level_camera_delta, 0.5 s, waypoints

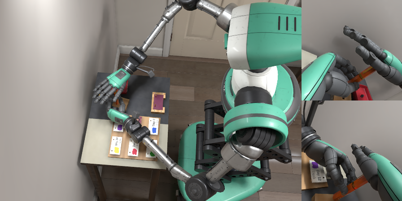R -123 1206 738, -31 88 -36, -58 -47 -66, 30, tips 56 103 74, 27 143 97, 4 153 102, -17 145 98, -40 123 85. L -113 1216 746, -6 18 98, 100 1 6, 10, tips 16 -32 125, 25 -58 126, 6 -57 126, -10 -43 57, -21 -39 53. Base. Camera 1988, 3 85 52, 100 -4 0

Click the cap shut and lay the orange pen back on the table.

R500500500500500500501t500500501i500500500m500499501r500500500l499500500 L500509500500500500490t503479493i498510496m499512494r500500500l500499500 B500500500
